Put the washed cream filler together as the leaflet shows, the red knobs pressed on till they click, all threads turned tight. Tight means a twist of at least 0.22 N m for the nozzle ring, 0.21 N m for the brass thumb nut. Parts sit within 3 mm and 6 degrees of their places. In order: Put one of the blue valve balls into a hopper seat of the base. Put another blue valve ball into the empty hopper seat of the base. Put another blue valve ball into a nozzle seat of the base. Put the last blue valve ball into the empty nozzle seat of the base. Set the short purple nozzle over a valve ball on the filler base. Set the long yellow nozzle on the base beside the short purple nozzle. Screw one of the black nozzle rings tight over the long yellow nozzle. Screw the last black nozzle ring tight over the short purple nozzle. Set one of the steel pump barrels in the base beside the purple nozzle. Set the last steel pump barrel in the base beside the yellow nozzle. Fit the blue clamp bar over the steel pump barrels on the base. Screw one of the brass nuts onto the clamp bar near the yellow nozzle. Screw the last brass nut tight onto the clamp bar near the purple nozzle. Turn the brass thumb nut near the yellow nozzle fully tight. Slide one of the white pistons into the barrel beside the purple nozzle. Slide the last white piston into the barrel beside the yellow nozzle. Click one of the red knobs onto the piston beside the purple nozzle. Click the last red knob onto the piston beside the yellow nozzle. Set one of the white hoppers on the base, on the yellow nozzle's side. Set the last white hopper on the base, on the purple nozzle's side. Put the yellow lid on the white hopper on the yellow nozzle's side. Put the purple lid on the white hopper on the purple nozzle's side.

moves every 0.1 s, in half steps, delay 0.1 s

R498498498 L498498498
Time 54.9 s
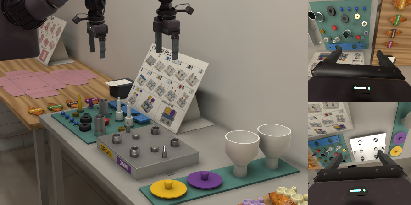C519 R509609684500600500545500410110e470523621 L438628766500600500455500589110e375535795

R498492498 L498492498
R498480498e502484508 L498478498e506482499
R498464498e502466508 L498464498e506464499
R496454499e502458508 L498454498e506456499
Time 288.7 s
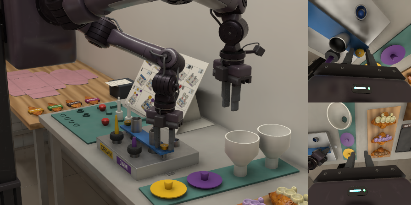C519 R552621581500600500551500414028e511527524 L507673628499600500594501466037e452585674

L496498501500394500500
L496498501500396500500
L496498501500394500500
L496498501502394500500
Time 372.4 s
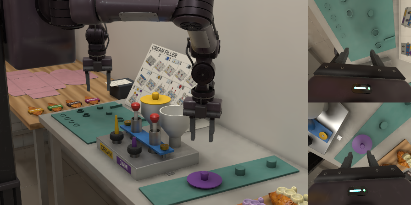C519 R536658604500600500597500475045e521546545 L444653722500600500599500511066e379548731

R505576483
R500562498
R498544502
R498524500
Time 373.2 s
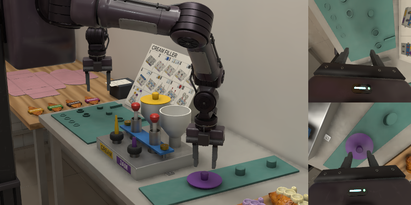C519 R538676601501600500597499475045e521557547 L443653722500600500599500511066e379548731

R498512500
R496526503500500502500
R496534503
R496534503
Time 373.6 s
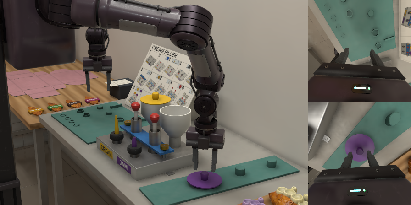C519 R537680601500600500597500475045e521558549 L444653722500600500599500511066e379548731

R498528500
R500520498
R498510498
hold
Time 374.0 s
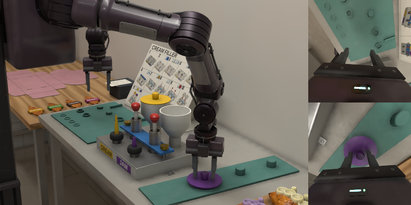C519 R537686602500600500597500475045e520563552 L444653722500600500599500511066e379548731

hold
R500498498502500500460
R500498498502500500460
R499498496500500500460
hold
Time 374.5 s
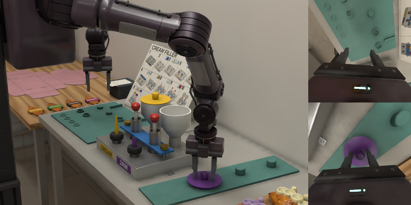C519 R537686602500600501597500475045e520563551 L444653722500600500599500511066e379548731

hold
R498500500500500500471
hold
hold
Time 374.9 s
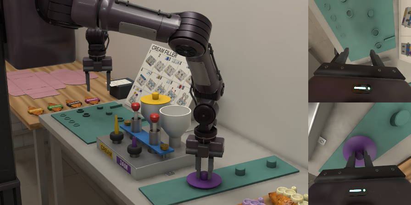C519 R537686602500600500597500475024e520563551 L444653722500600500599500511066e379548731

R498496498
R498484498
R500464498
R500442498
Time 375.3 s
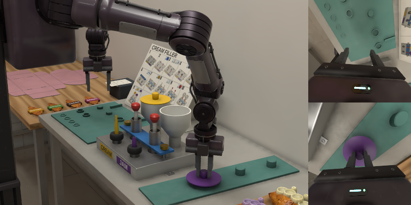C519 R537685602500600500597500476024e520562551 L444653722500600500599500511066e379548731

R497424496
R497410496
R498402498e502448479
R497400505
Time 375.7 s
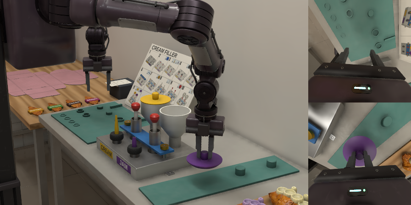C519 R537666602500600501597500475024e521554544 L443653722500600500599500511066e379548731

R493404514
R483416536
R473430559
R467450576
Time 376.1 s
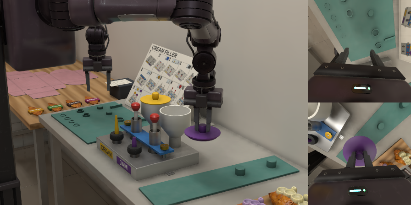C519 R535646608500600500597500475024e520544542 L444653722500600500599500511066e379548731

R463468585e512488575
R461480588e507492584
R460488590e502496589
R459492588
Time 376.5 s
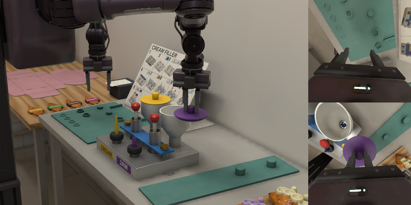C519 R527640627500600500597500475024e522541557 L444654723500600500599500511066e380547731

R461490588
R463496577
R471500565
R480508543
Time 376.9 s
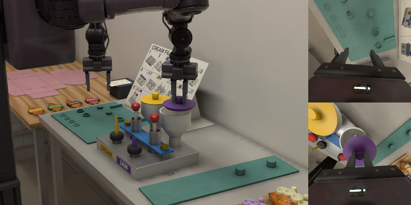C519 R519638644500600500597500475024e521542575 L443653723500600500599500511066e379548731

R488514523
R495510507
hold
hold
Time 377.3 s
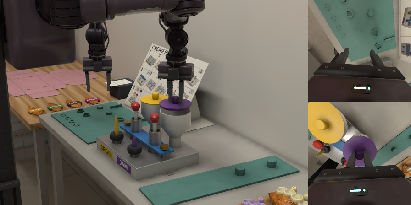C519 R517641652500600500597500475024e519545582 L443653723500600500599500511066e379548731

hold
R497506496
R497514496
R499518496
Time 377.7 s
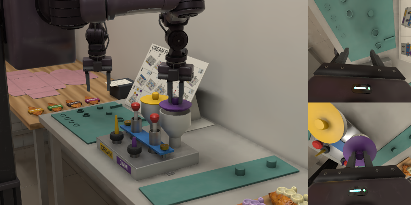C519 R516642651500600500597500475024e519545582 L443653722500600500599500511066e379548731

R499516496
R499514496
R499512496
R499508496
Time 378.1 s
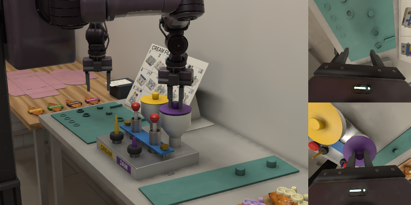C519 R517646651500600500597500475024e519547583 L443653723500600500599500511066e379548731

hold
hold
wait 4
R499500494500500498515
hold
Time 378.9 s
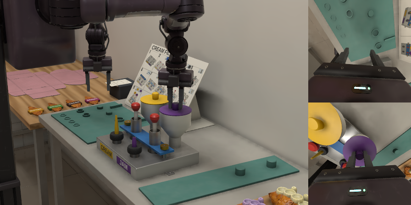C519 R517646651500600500597500475024e519548583 L443653723500600500599500511066e379548731

R499500496
hold
hold
hold
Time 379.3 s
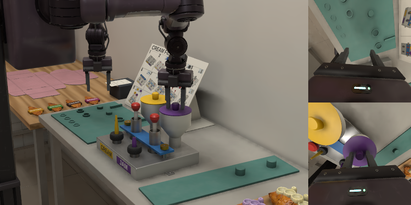C519 R517647651500600500597500475039e519548583 L443653722500600500599500511066e379548731

R499490494
R500474492e502482498
R506460478502504500500e508474478
R513456454502510500500e511470455
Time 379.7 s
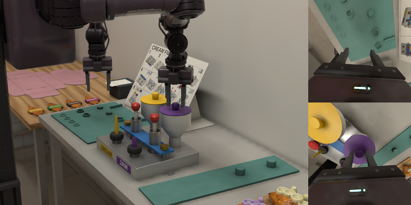C519 R517643650501600500597499475039e519546582 L444653723500600500599500511066e379548731

R520466428500518502500e512466440
R524482409500528502500e511472424
R529494402500534500528
R528504400498538500500
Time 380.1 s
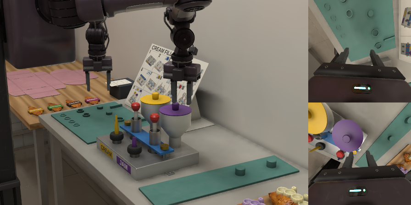C519 R522637634500600501591500459039e522539568 L443653722500600500599500511066e379547731

R528502408500534500500
R524504419500526500500
R517504435500518500500
R511502453498510500500
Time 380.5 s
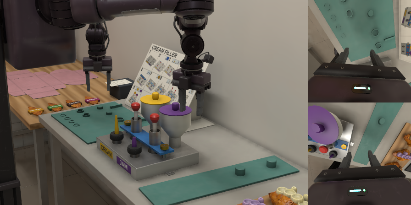C519 R528638615500600501579500439058e522540548 L444653722500600500599500511066e379548731

R506500472498504500500
R502498489500502500500
hold
hold
